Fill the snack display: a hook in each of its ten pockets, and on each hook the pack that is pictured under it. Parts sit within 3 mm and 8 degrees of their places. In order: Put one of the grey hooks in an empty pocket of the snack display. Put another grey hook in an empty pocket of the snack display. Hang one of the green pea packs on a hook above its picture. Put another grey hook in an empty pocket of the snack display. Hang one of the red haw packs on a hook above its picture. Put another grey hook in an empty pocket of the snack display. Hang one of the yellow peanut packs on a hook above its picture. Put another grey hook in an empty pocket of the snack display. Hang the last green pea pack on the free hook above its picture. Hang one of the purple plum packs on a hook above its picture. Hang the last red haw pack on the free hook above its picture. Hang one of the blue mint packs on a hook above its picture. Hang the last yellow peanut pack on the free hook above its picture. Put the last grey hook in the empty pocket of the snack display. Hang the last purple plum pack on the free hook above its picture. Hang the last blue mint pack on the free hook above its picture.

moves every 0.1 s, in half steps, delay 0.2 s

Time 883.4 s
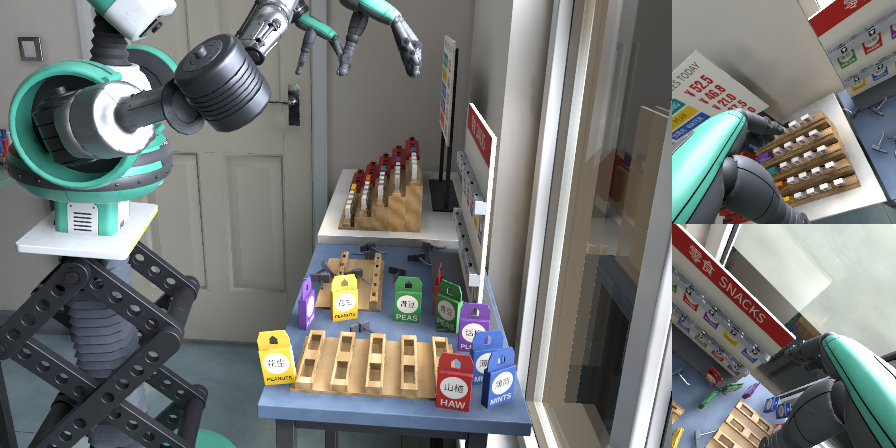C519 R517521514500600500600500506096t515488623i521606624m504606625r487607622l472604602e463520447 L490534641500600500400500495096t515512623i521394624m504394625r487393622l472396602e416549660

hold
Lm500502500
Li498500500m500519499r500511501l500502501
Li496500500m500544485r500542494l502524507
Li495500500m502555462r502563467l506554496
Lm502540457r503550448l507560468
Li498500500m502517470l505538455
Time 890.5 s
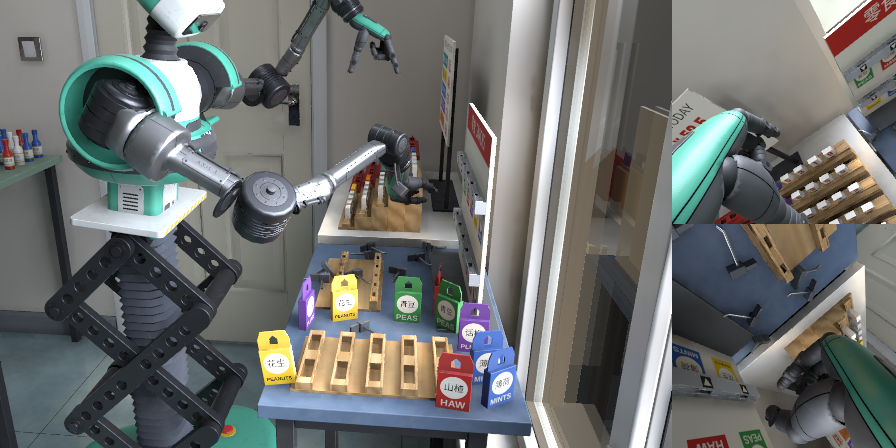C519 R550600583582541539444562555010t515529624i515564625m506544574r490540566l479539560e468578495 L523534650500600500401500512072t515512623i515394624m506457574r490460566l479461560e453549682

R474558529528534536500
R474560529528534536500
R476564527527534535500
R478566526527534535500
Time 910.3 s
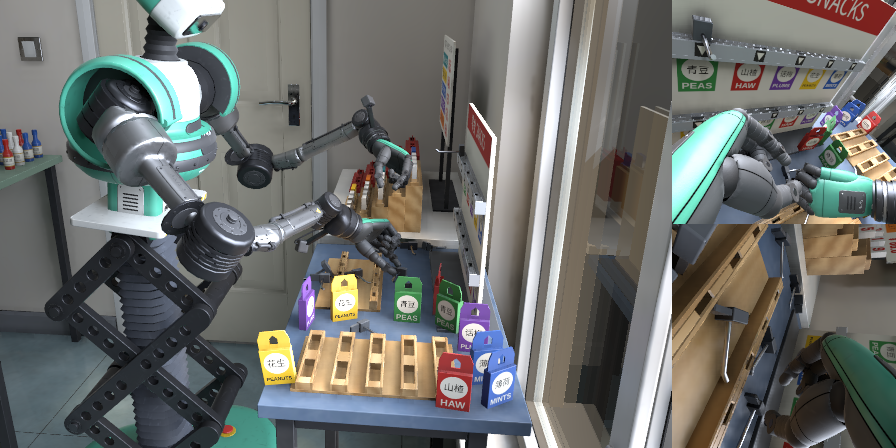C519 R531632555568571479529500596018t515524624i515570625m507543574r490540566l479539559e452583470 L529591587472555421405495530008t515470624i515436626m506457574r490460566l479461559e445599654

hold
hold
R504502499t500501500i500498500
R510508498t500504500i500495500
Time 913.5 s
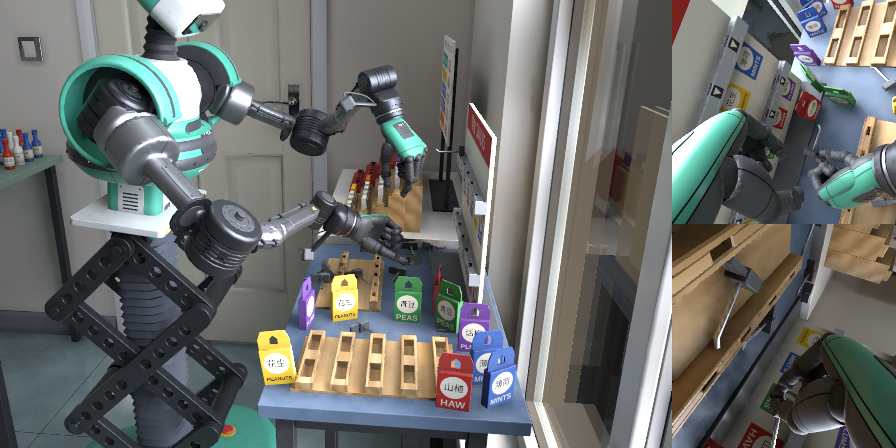C519 R536622554585539464530522593000t515539624i517554625m506543567r490540559l479540553e456582473 L531585557495596528435475572018t515476624i515430626m506457575r490460566l479461559e486570629

R492452500461512458500m500501498r500501498 L499498447544528479500e523446435
R490452500463516458500 L501504454541526482500e520440448
R489450499465520459500 L504512468535522483500e514444464
R487452497471522464500m500501499r499502499l500501499 L506514484524514488500e507464480
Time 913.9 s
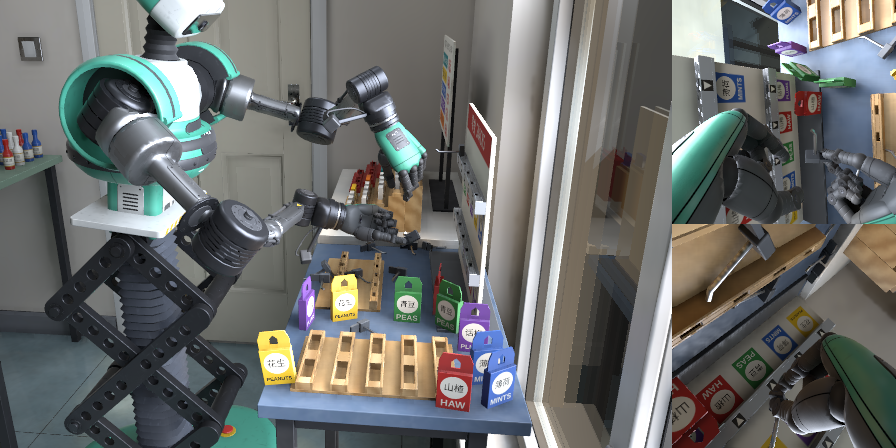C519 R535611553587502451545535582000t515539624i517554625m506544564r490541556l478541551e458584479 L532585548515582555445461574018t515476624i515430626m506457575r490460566l479461559e490559616

R483458496476520471500
R484472496483514480500
hold
L500500500
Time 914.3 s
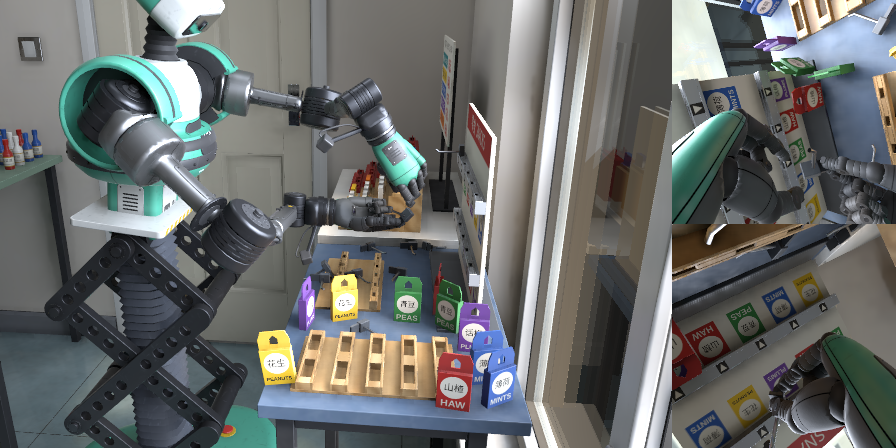C519 R531601552578474443563537568000t515539624i517554625m506545563r490543556l478542551e460586485 L533586546523575562448456573018t515476624i515430626m506457575r490460566l479461559e491554613

hold
hold
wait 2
L501508504497506503500
L502516508493510506500
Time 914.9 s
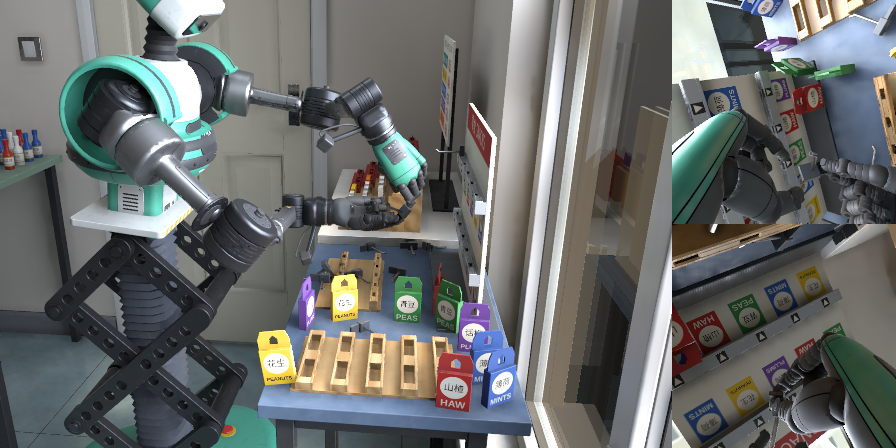C519 R531601552577473442563537568000t515539624i517554625m506545563r490543556l478542551e460586485 L533586546523575562448456573018t515476624i515430626m506457575r490460566l479461559e491555613

L503522512492510508500
L503522514492510508500
L506528517
L509534520497504503500
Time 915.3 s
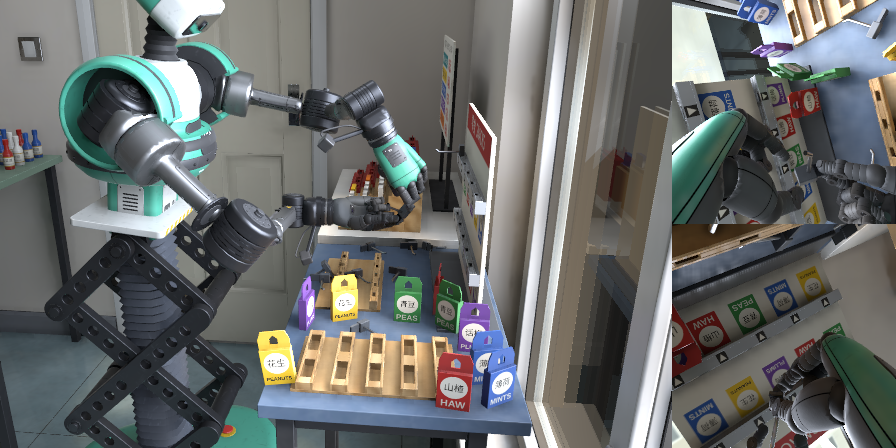C519 R531601552577474442563537568000t515539624i517554625m506545563r490543556l478542551e460586485 L534590548523579557454457578018t515476624i515430626m506457575r490460566l479461559e491557618

L506524515
L502510508
hold
hold
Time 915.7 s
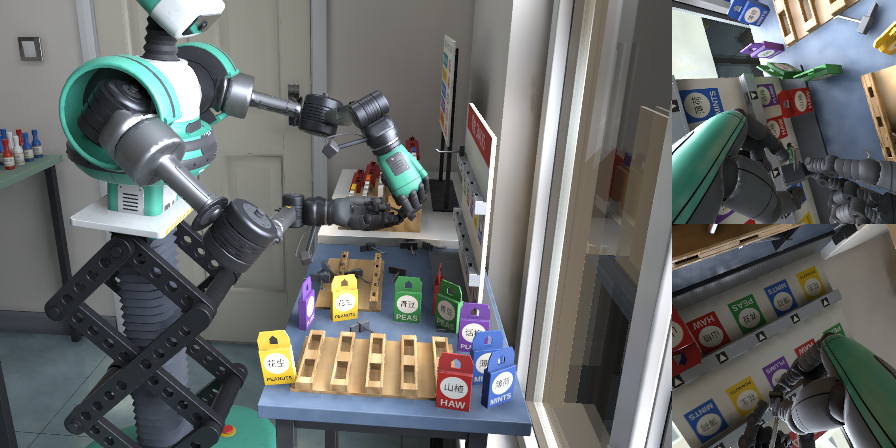C519 R531601552577474442563537568000t515539624i517554625m506545563r490543556l478542551e460586485 L535595551523580555457458580018t515476624i515430626m506457575r490460566l479461559e490560622

Lt500494500i500507500
Lt500488500i501512500
Lt500495499i500505499m500500499
Lt501491498i501509497m500500498r500499498l500499499
Lt501487496i502513495m500500497r500500497l501500497
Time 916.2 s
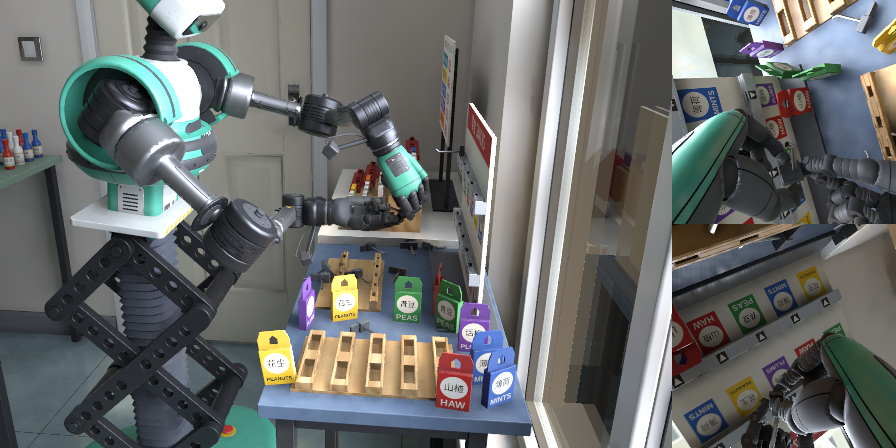C519 R531601552577474442563537568000t515539624i517554625m506545563r490543556l478542551e460586485 L535595551523580555457458580008t515470625i515437626m506457574r490460566l479461559e490560622

Lt501485496i502514496m500500497r500500497l501500497
Lt501486496i502513496m500500497r500500497l501500497
Lm500500497r500500497
Lm500500497r500500497l500500498
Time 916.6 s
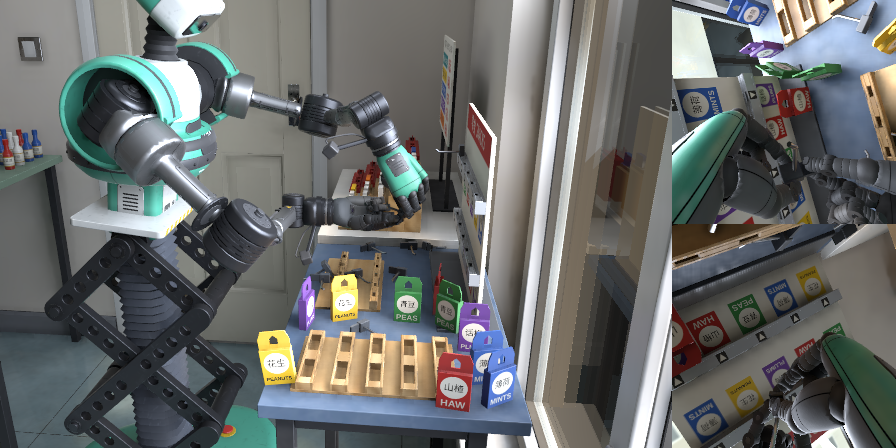C519 R531601552577474442563537568000t515539624i517554625m506545563r490543556l478542551e460586485 L535595551523580555457458580006t515469624i515439625m507457571r490460563l479461557e490560622

Lm500500497r500500497l500500498
hold
Rt502507498i501492498 Lm500500497r500499497l500499498
Rt501502499i500497499
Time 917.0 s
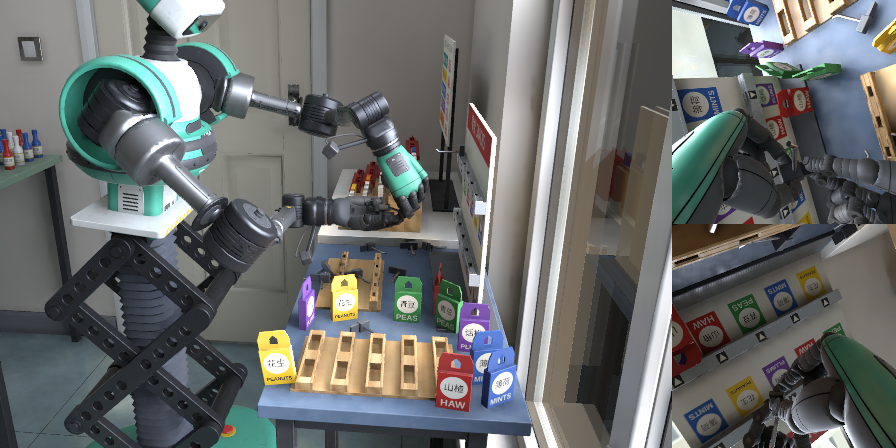C519 R531601552577474442563537568000t515539624i517554625m506545563r490543556l478542551e460586485 L535595551523580555457458580006t515468624i515439625m507456567r490460559l479461554e490560622

Rt500499500i500501500 Lm500500497
Rt500499500 Lm500499498r499499499l500499499
Rt500499500i500502500
Rt500498500i500502500
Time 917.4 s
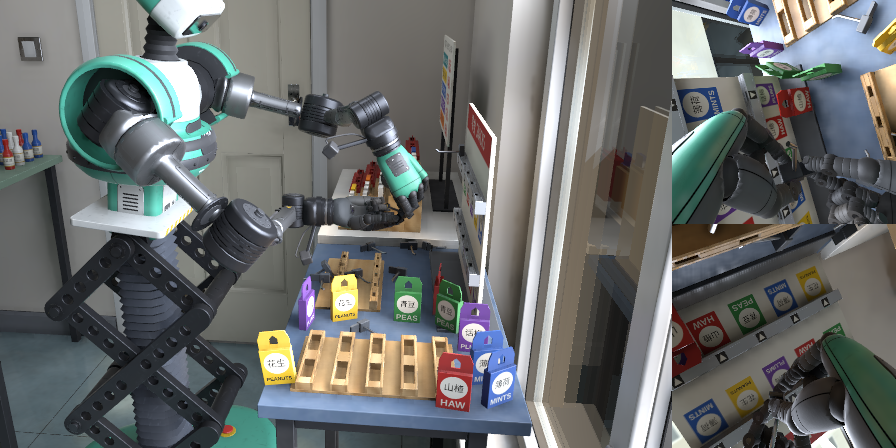C519 R531601552577474442563537568000t515537624i517556626m506545563r490543556l478542551e460586485 L535595551523580555457458580007t515468624i515439625m507455564r490459557l478459552e490560622

Rt500495500i499506500m500500502r500499501l500499501 Lm500499499r500499499l500499499
Rt500496500m500501504r500499502
Rm500499505r500498506l500499504
Rm500498507r500499504l501498505
R497500503r500497504l501499506
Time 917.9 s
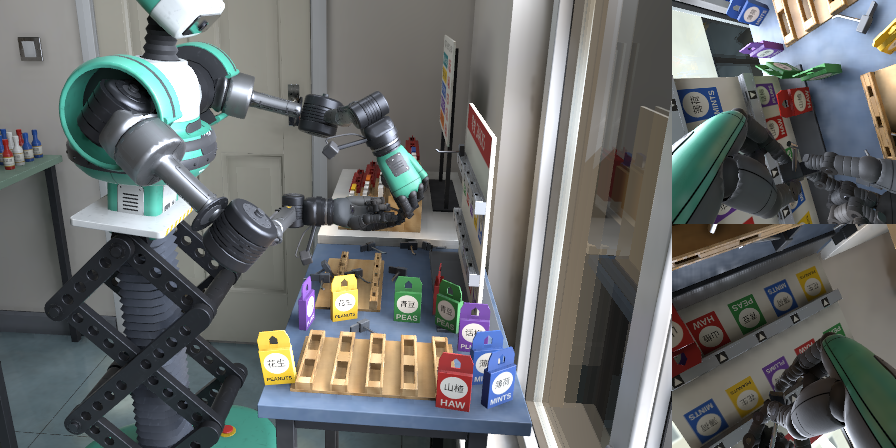C519 R531601552577474442563537568006t515533624i516561626m506546566r490542557l478541552e460586485 L535595551523580555457458580007t515468624i515439625m507455563r490458556l478458551e490560622

R484504512502500500500m500499504r500498503l501500503
R470508520509504502500m500500502r500499503l500500503 L500498502
R459506510524510506500m500500502 L499492515493510498500
R456500490541516508500r500500502e481520505 L502488526486520495500
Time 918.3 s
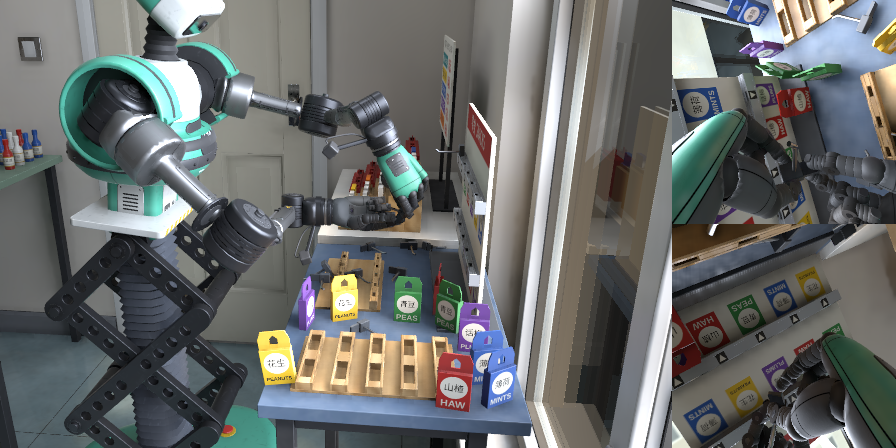C519 R529602553577474442563537568005t515532624i516562626m506543572r490539563l478540558e459587487 L535595551523580555457458580007t515468624i515439625m507454563r490458556l478458551e490560622

R462494470550522510500r500501502l501500501e477518489 L514492534480532495500
R472492460552524510500m500500501e475516481 L528502530476540494500
R482490453552524512500e474516478 L537510526475542490500
R486488452554522511500e473512474 L538514521475540483500
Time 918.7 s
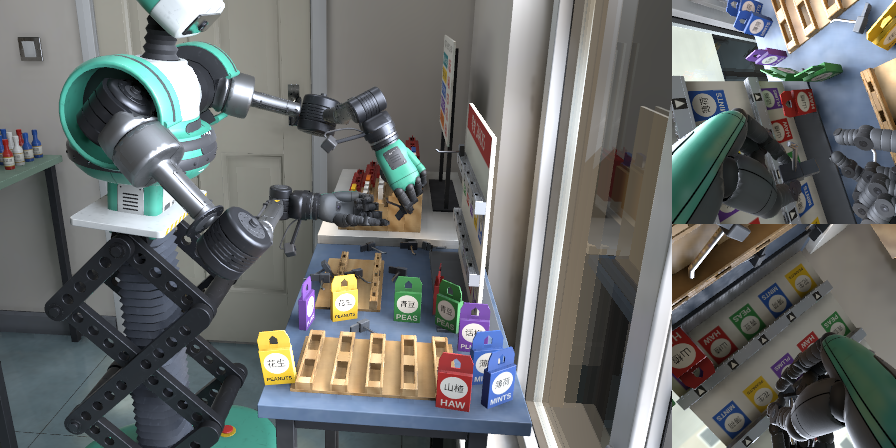C519 R521603550571497429569521569005t515532624i516562626m506543574r490540565l479539560e455591486 L537594555534584542469468590007t515468624i515439625m507454563r490458556l478458551e487562635

R486490452554522511500e473512474 L537516518475538475500
R486494452552524510500e471512474 L537516516476536469500
R489496453551526508500e470512479 L538518513478530462500
R489498455551528506500 L539518509481526457500
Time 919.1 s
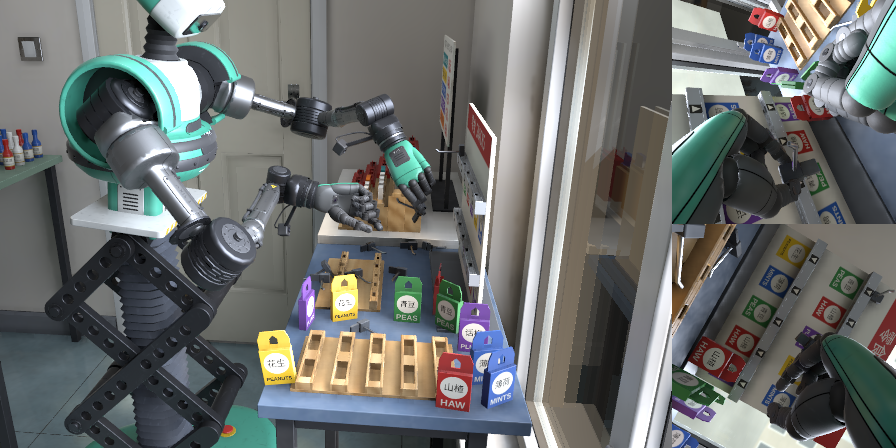C519 R517603539556535425580500560005t515532624i516562626m506543574r490540566l479539560e449594480 L547597558557582512495489599007t515468624i515439625m507454563r490458556l478458551e481567648

R489504455548530505500 L543520506485520454500
R489508457546532503500 L544518504487518456500
R491510457546536503500 L543516500492512467500
R491512457546536503500 L539512499495506479500
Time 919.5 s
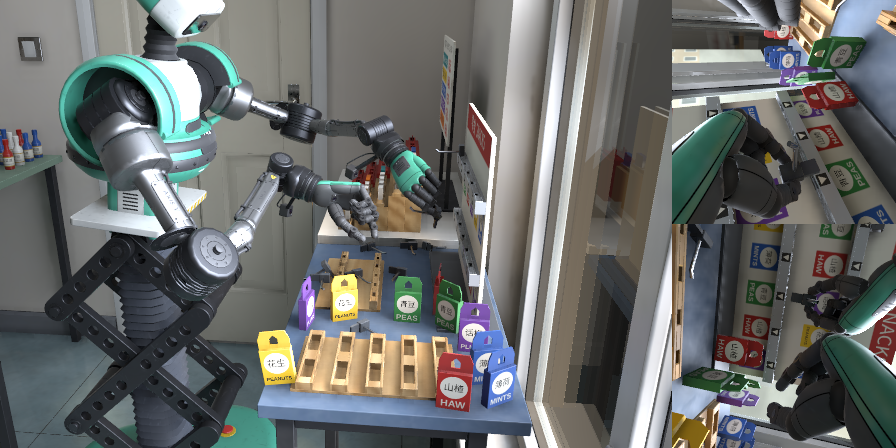C519 R514604531542559431589486543005t515532624i516562626m506543574r490540566l479539560e442597477 L555599559577564495507499600007t515468624i515439625m507454563r490458556l478458551e475572654

R489514457548536503500 L524506496
R489516457546536501500e464512488 L508500498499502496500
R489518457546536501500
R489520457546536501500
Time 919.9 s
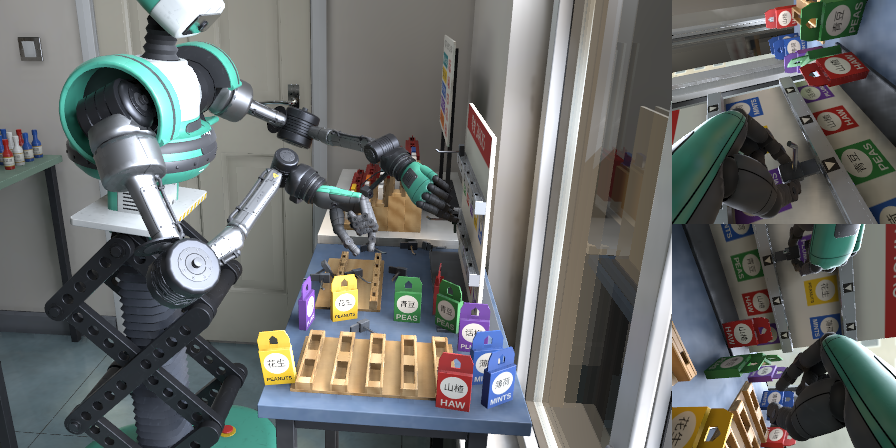C519 R512607523526580446597478514005t515532624i516562626m506543574r490540566l479539560e435600475 L562601559584553490511501599007t515468624i515439625m507454563r490458556l478458551e475573653

R490524459543538500500 L500500500
R490526459539542499500
R490530461536546497500
R490532461536546497500
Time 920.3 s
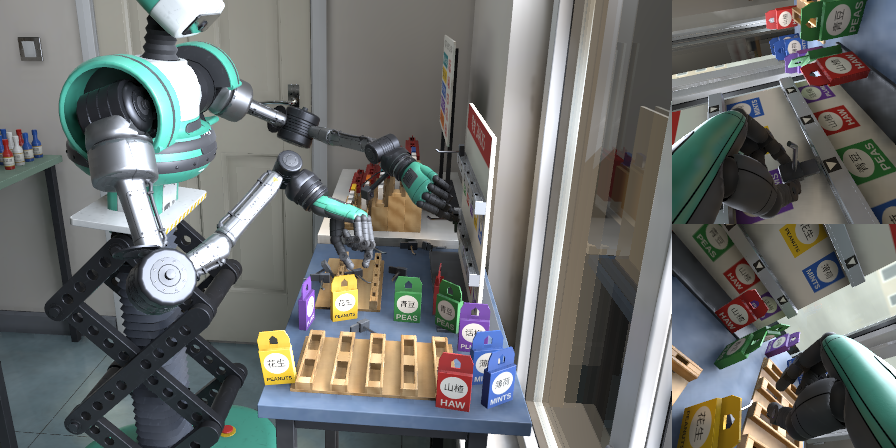C519 R509612516515594469596479481005t515532624i516562626m506543574r490540566l479539560e426603474 L562601559584553490511501599007t515468624i515439625m507454563r490458556l478458551e475573653

R490536461536546495500e459514508
R489540464536546495500
R492548467536544497500
R494552475534542498500
